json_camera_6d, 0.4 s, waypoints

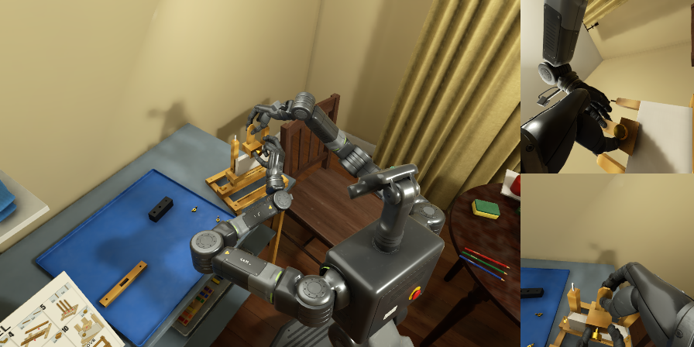R -31 -157 1321, -53 69 49, -54 -72 43, 4, tips 15 37 124, 24 55 126, 7 56 125, -11 42 56, -22 42 51. L 6 -96 1331, -63 -59 51, -59 79 17, 49, tips 14 -11 125, 24 -75 125, 7 -76 125, -10 -40 66, -21 -39 59. Base. Camera 1137, 7 -69 -72
{"right": {"position": [-0.031, -0.157, 1.321], "rotation": [-0.654, 0.041, -0.755, -0.542, -0.721, 0.431], "gripper": 0.004, "thumb": [0.015, 0.037, 0.124], "index": [0.024, 0.055, 0.126], "middle": [0.007, 0.056, 0.125], "ring": [-0.011, 0.042, 0.056], "little": [-0.022, 0.042, 0.051]}, "left": {"position": [0.006, -0.096, 1.331], "rotation": [0.497, 0.196, 0.845, -0.595, 0.786, 0.167], "gripper": 0.049, "thumb": [0.014, -0.011, 0.125], "index": [0.024, -0.075, 0.125], "middle": [0.007, -0.076, 0.125], "ring": [-0.010, -0.040, 0.066], "little": [-0.021, -0.039, 0.059]}, "base": [0.000, 0.000, 0.000]}

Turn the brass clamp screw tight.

{"right": {"position": [-0.031, -0.154, 1.324], "rotation": [-0.654, 0.045, -0.755, -0.546, -0.719, 0.430], "gripper": 0.000, "thumb": [0.015, 0.066, 0.111], "index": [0.019, 0.034, 0.115], "middle": [0.005, 0.042, 0.117], "ring": [-0.011, 0.043, 0.056], "little": [-0.022, 0.042, 0.051]}, "left": {"position": [0.021, -0.097, 1.348], "rotation": [0.497, 0.196, 0.845, -0.595, 0.786, 0.168], "gripper": 0.040, "thumb": [0.015, -0.021, 0.124], "index": [0.024, -0.075, 0.125], "middle": [0.006, -0.076, 0.125], "ring": [-0.010, -0.040, 0.065], "little": [-0.021, -0.039, 0.059]}, "base": [0.000, 0.000, 0.000]}
